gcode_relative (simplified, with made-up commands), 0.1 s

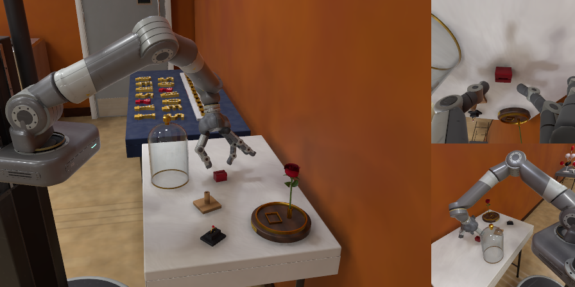R 515 333 73, 20 -32 -93, 85 53 0, 58, tips 0 -41 176, 30 124 157, 0 39 178, -30 122 159. Camera 754 -898 725, -18 89 -42, 98 20 0

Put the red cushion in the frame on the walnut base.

G91 G1 X0.3 Y-0.4 Z-4.4 A0.0 B0.0 C0.0 S58.0
